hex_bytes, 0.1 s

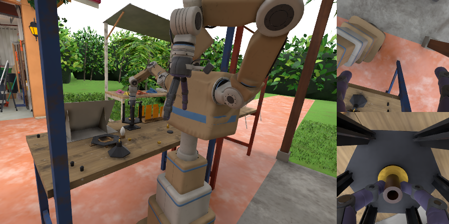R -289 401 1374, 0 100 1, 27 1 -96, 19, tips 0 -18 145, 0 17 146. L 35 105 459, 0 100 0, -40 0 -92, 126, tips 0 75 146, 0 -74 147. Base. Camera 515, 2 24 97, 100 -9 0

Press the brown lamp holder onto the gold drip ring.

800800800800800800F89800800800800800800800800800800800800000800800800800800800800800800
